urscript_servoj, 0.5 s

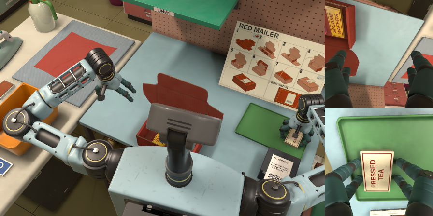R joints 72 55 -83 77 82 -80 -53, 532 -362 839, 0 0 -100, 27 96 0, 61, tips 19 -39 131, 19 39 131, -19 39 131, -19 -39 131. L joints 92 86 -73 126 92 -94 -50, 414 338 1050, 26 0 -97, -1 100 0, 112, tips 19 66 131, 19 -67 131, -19 -66 131, -19 66 131. Torso joints 679. Base. Camera -317 -89 2011, 58 19 -79, 28 -96 -3
servoj([1.2616, 0.9655, -1.4528, 1.3357, 1.4347, -1.3945, -0.9288]) # right
rq_move(115) # right
set_thumb([0.019, -0.039, 0.131]) # right
set_index([0.019, 0.039, 0.131]) # right
set_middle([-0.019, 0.039, 0.131]) # right
set_ring([-0.019, -0.039, 0.131]) # right
servoj([1.6109, 1.5025, -1.2759, 2.1922, 1.5975, -1.6376, -0.8772]) # left
rq_move(0) # left
set_thumb([0.019, 0.066, 0.131]) # left
set_index([0.019, -0.067, 0.131]) # left
set_middle([-0.019, -0.066, 0.131]) # left
set_ring([-0.019, 0.066, 0.131]) # left
set_torso([0.679])
set_base([0.000, 0.000, 0.0000])

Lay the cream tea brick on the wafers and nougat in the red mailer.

servoj([1.2788, 0.9802, -1.4431, 1.3556, 1.4407, -1.4205, -0.9262]) # right
rq_move(170) # right
set_thumb([0.019, -0.033, 0.131]) # right
set_index([0.019, 0.033, 0.131]) # right
set_middle([-0.019, 0.030, 0.131]) # right
set_ring([-0.019, -0.032, 0.131]) # right
set_index([0.019, -0.066, 0.131]) # left
set_base([0.000, 0.000, -0.0001])
